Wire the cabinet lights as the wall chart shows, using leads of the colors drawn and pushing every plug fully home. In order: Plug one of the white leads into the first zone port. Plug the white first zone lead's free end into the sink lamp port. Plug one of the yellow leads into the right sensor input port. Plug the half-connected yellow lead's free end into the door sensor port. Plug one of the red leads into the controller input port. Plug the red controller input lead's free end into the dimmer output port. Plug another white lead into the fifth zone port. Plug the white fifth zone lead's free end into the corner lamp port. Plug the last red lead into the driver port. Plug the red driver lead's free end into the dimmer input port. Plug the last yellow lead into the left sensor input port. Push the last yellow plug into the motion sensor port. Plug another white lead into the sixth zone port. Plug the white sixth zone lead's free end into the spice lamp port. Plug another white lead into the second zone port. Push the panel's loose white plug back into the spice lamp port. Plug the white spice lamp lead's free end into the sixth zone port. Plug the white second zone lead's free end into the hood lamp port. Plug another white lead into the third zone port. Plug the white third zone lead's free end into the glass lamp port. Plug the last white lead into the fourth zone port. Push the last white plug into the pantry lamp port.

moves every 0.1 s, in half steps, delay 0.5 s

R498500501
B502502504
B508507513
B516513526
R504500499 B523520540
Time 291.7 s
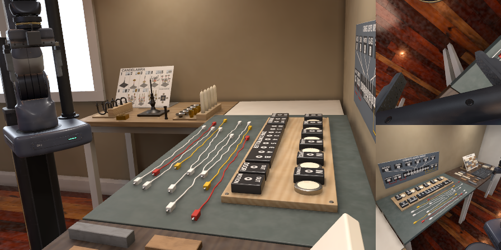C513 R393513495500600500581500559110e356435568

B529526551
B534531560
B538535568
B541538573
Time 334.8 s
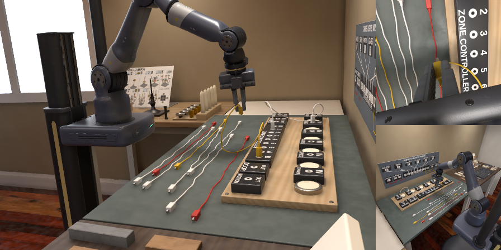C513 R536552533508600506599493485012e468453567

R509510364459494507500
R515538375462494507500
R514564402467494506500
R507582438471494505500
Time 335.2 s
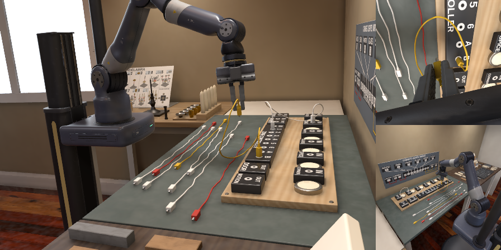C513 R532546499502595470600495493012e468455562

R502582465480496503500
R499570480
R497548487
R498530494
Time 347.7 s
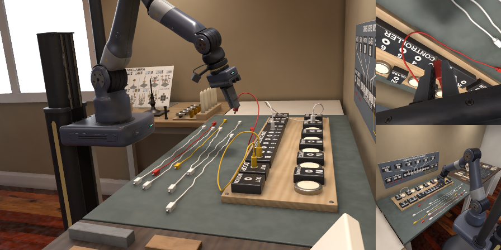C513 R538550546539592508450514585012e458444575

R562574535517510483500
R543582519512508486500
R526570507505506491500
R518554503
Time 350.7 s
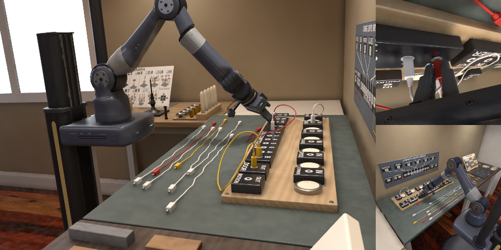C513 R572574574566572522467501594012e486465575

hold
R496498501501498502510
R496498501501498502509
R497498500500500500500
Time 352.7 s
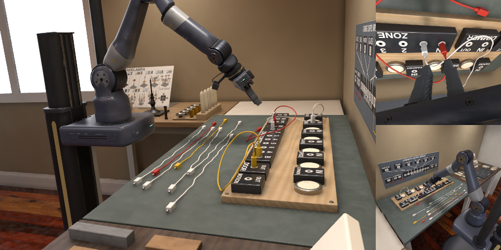C513 R557553569554584503495499600021e466446584

R497504525511552527500
R499508524514552527500
R498510527517550525500
R499510524520548522500
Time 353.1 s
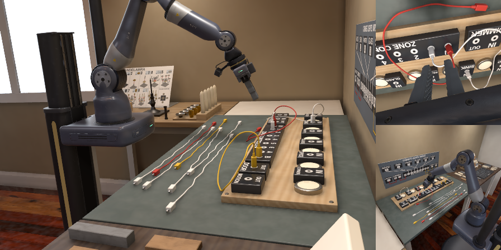C513 R556549572537593491525499597021e467447588

R499510524522548521500
R499512521525548518500
R499514521527548517500
R498514520528550516500
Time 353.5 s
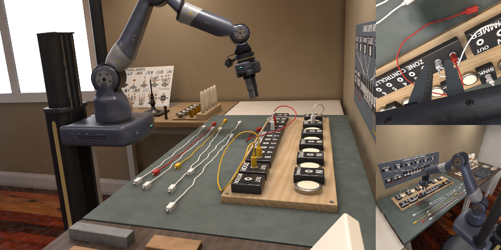C513 R555550578510599492564500577021e476452590

R498516520530550512500
R498518517529548507500
R500520516531548506500
R500522513531548503500
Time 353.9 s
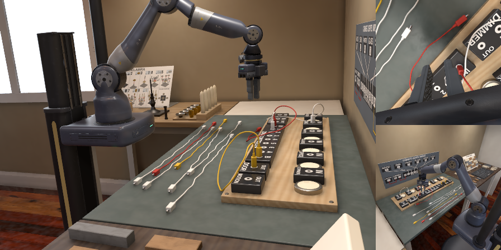C513 R556553583495600508587500549021e483459587

R498524510531548501500
R499526508532548498500
R499528506532550495500
R499528506531548491500
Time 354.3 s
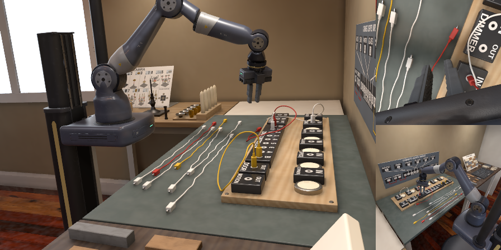C513 R556557587495595532599500515021e485463582

R501528507530548489500
R501528507526544487500
R502528509521538488500
R503532507514526492500
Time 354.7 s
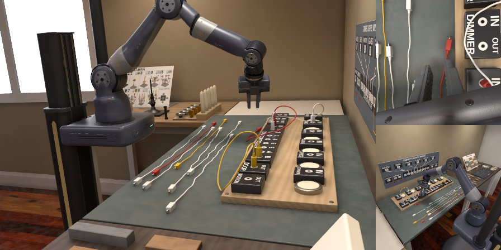C513 R556563589511584553598500478021e485463577

R506536511506512495500
R506530511
R502520506
R500508503
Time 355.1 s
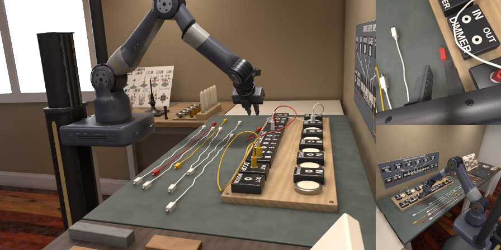C513 R557569591534572560587500451021e484464573

hold
hold
hold
hold
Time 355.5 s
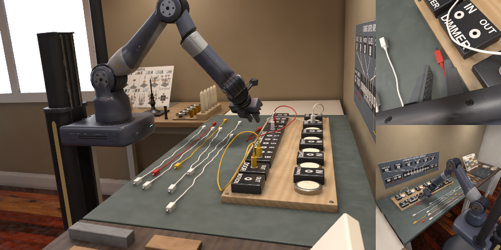C513 R558576593541568560582500443021e487468573

R499498498
R498498497
hold
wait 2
R501510504500496500494
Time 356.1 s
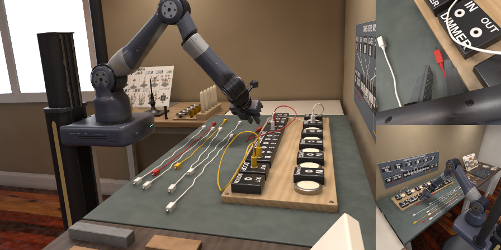C513 R558577593541569560582500443021e488468573

R505522509500490500500
R507532512502490499500
R507532515502492499500
R506526513
R503514510
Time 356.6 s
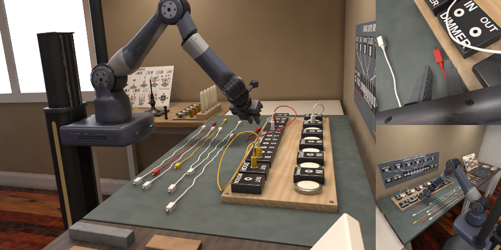C513 R559578593540569561584500445015e488469572

R499506506
hold
hold
R499498498500500500485
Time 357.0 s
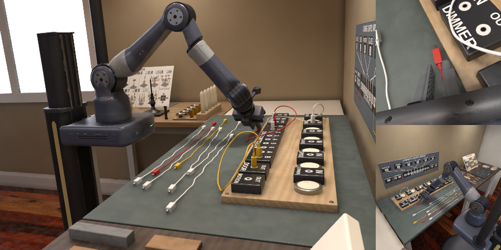C513 R561584596537568563586500449015e493475572

hold
hold
hold
hold
R497498500
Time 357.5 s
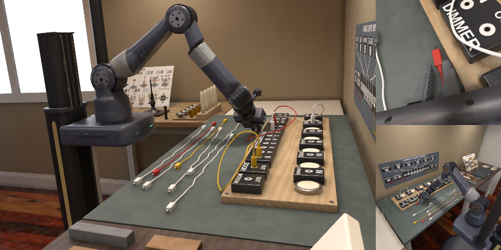C513 R561585596537568563586500449014e493476573

hold
R491498502
R485496504
R479496506
R479498506
R484500505
R488500504
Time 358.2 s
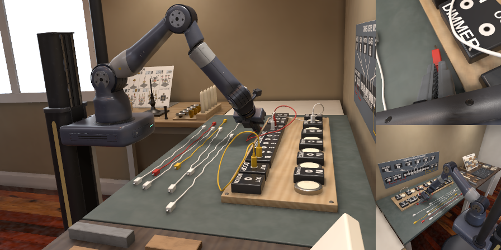C513 R561585596537568563586500449005e493476573

hold
hold
hold
R499498498500500500516
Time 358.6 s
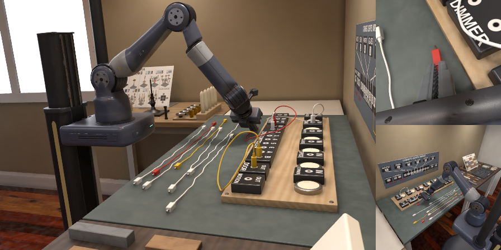C513 R557585597537568563586500449005e492474573

hold
hold
hold
hold
hold
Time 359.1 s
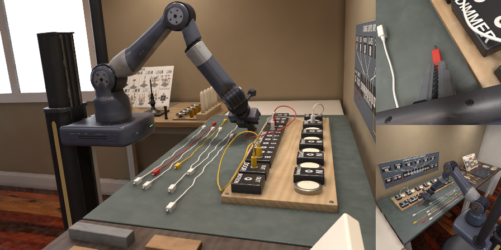C513 R556585598537568563586500449005e492474573

hold
hold
R502498506
R506498513
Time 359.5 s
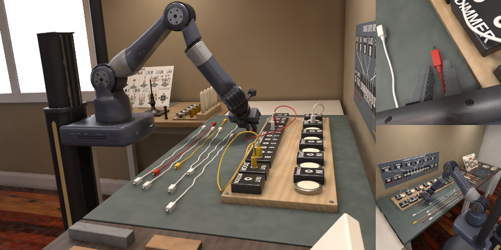C513 R556585598537568563586500449021e492474573

R508500517500498500500
R507500515
R504498512
R502498506
R501498502
hold
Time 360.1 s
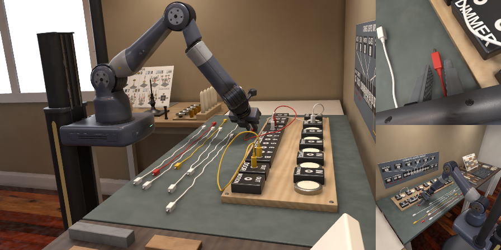C513 R557585600537568563586500449021e493474575

hold
R497498500500500500479
hold
hold
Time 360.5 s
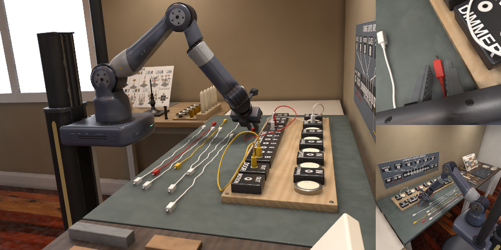C513 R558585602536568564587500450021e493475576

hold
R497496500
R497480500497500500500
R499460498493498501500
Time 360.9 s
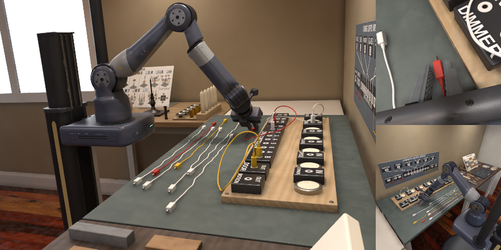C513 R559585602536568564587501450013e493475576

R498444501481494505500
R498434501468490511500
R501426502454488513500
R503424500447486514500
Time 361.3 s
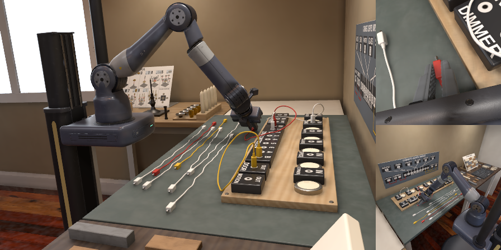C513 R558583602536569562587500450012e492473576

R506428501447486514500
R512432498447486514500
R520438499446486515500
R530440499446486515500
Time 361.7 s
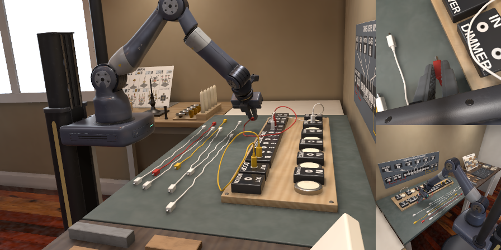C513 R559570602528583548590495456012e484461584

R541450500446486515500
R548462500446486515500
R556484496446486515500
R558504489444484514500
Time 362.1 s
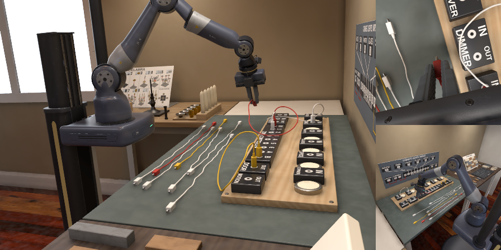C513 R561556602515598514595490469012e480456595

R543534481446484515500
R526556474446486515500
R510568471450486514500
R500566472458488511500
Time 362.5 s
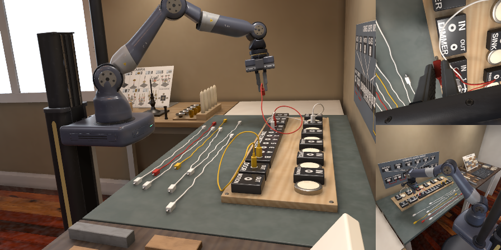C513 R574548602504595470598491485012e489467605

R497560474477492506500
R497550480
R498534484500500500500
R495520491
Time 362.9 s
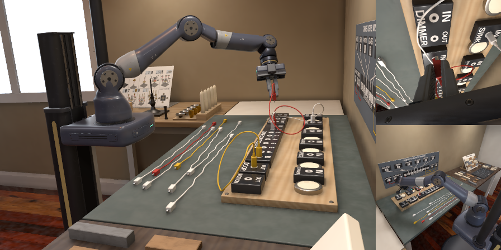C513 R579559597499578437600498497012e500487614

R498508497
hold
hold
hold
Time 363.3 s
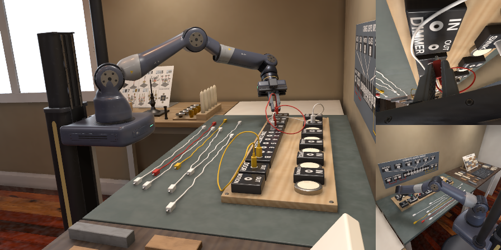C513 R579569593499573432600500499012e503495615

R496500498
R496504498
R496508498
R496510498
R496510498
R499510498
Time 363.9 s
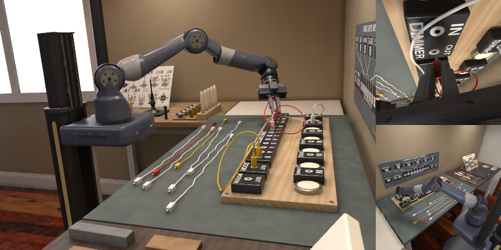C513 R579570593499573432600500499012e503495615

R499512498
R497514500
R497516500
R498520497
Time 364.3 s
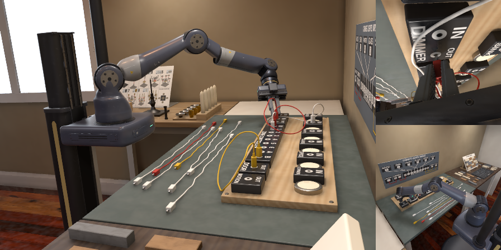C513 R579572592499573432600500499012e504496615

R498522497
hold
R498510497
R498504497
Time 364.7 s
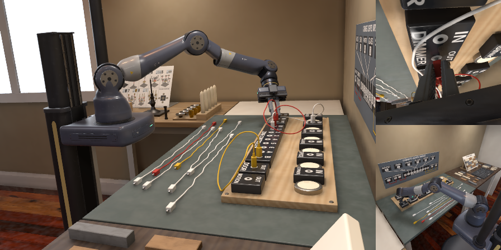C513 R579573592500573431600500499012e504497615

R498502497
R498500497
hold
hold
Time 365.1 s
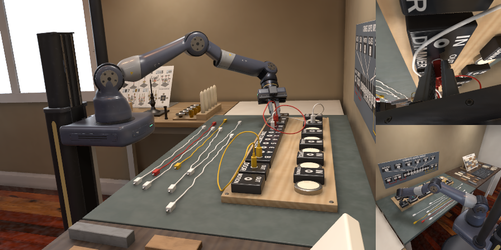C513 R579574592500572431600500499012e504498615

R499500498500500500510
R499500498500500500509
hold
R496498498
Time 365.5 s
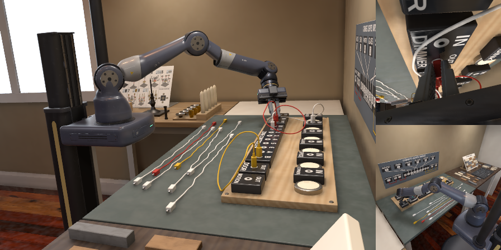C513 R579574592499573432600500499012e504497615

R496494501
R498478507
R500456516504500499500
R499434524515502496500
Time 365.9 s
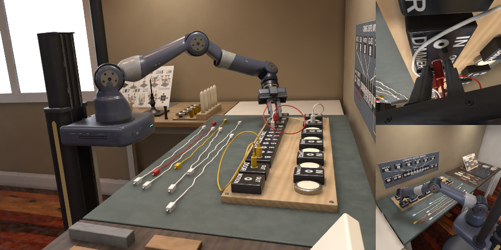C513 R579574592499573432600500499021e504498615

R495418529526504494500
R494406531541508493500
R485410522551508490500
R461432496554508490500
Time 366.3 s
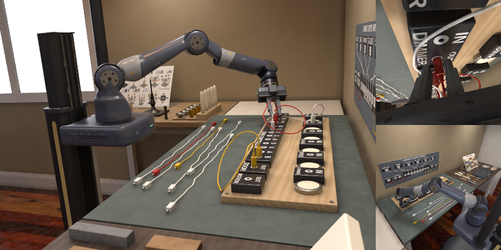C513 R579568595500575434600499499021e503495615

R438458473554510490500
R428486458557510491500
R430506454557508491500
R431520453555508489500
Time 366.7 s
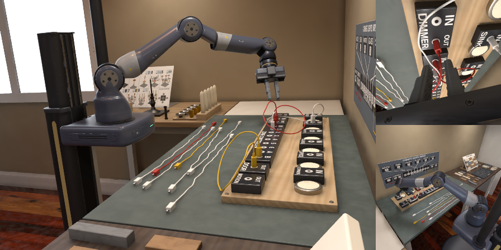C513 R578552600502589455600495494021e497478611

R433526454554510490500
R434530453554510490500
R434534453554508490500
R435536454554508490500
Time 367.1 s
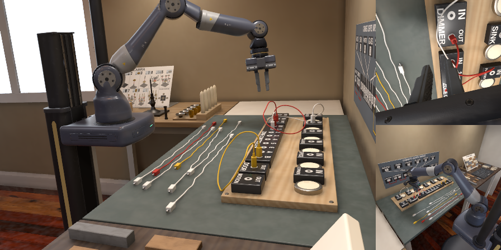C513 R562548592508600499598492484021e482458596

R434536456554508490500
R428540452554508490500
R431544455552508489500
R438554465547508491500
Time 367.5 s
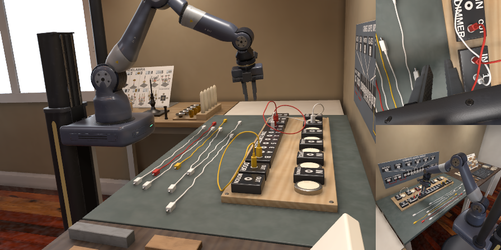C513 R549556582516592537597493475021e474453581

R455558479538506493500
R476554499520502497500
R493546511507500499500
R499530511
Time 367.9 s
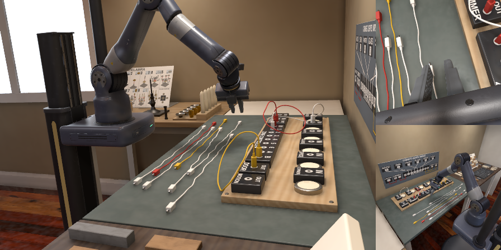C513 R534565572526569567594498467021e474458563

R501516507
hold
hold
R497498500
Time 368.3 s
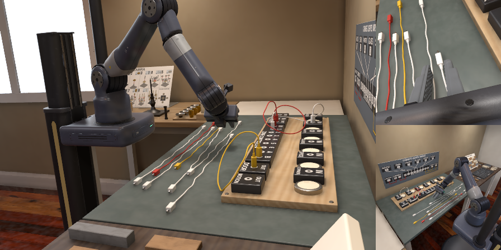C513 R530575571528559576594500465021e478469552

hold
R501500504
R507506518
R511514532500498500500
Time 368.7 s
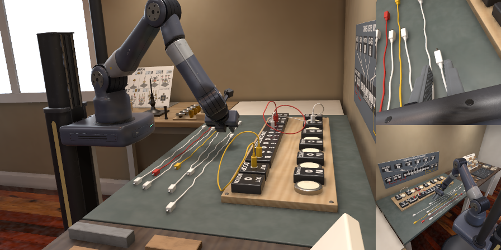C513 R530578572528559576594500465021e479471552

R511524540
R512530537500498500500
R507526525
R504516515
R501508504
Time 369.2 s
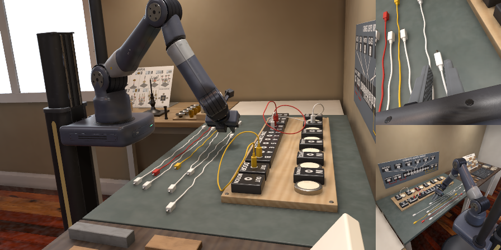C513 R532579576528559576594500466021e481472554

hold
hold
R497498500499500498479
hold
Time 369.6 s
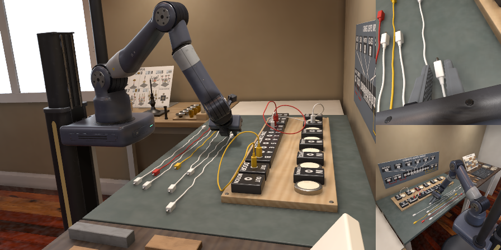C513 R534585581527559576594501466021e485475556

hold
hold
hold
R498484501
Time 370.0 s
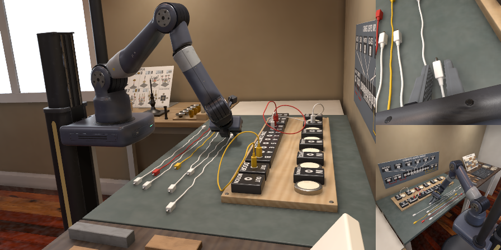C513 R534585581527559576594500466013e485476556

R499464498497498500500
R501442492486496501500
R503424482471492502500
R507422464458488505500
R513428436448486506500
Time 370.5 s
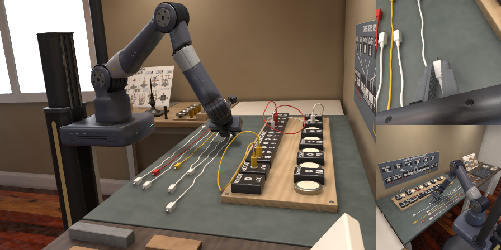C513 R534584581527559576594500466012e485475556

R516438421445486505500
R515446416444486504500
R515452416443486505500
R516454421444486507500
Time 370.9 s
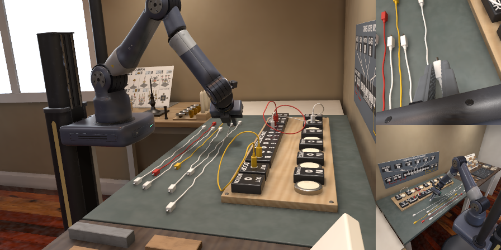C513 R535570577522573564596496472012e477460564

R520456423443486505500
R522458421443486505500
R530464422443486505500
R540474419443486505500
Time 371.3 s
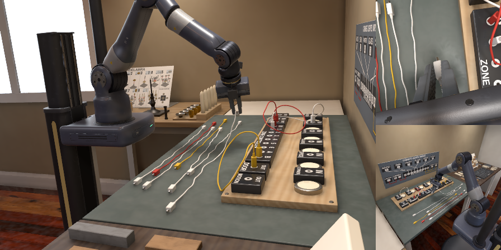C513 R539556557513596526599490487012e470452571

R543502419444486507500
R541536423444484507500
R531566439447486504500
R516582459454488503500
